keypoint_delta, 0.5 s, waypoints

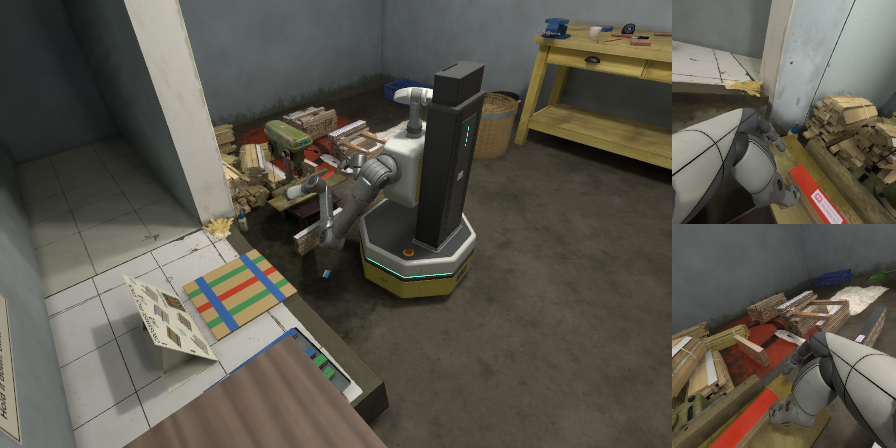R -50 1097 1975, -74 64 21, 29 3 96, 31, tips 13 19 134, 16 86 135, 6 47 80, -11 44 72. L -316 1098 1714, -30 64 71, 91 -3 41, 37, tips 12 -12 134, 16 -83 135, 6 -47 80, -10 -44 72. Base. Camera 1159, -3 61 79, 100 5 0

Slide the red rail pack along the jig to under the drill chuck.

R500503499507502525494501479t501511499i501482499m500500498r500500498 L503503503490500497506499503t501494500i500503500m501500500r500500500 B500500500
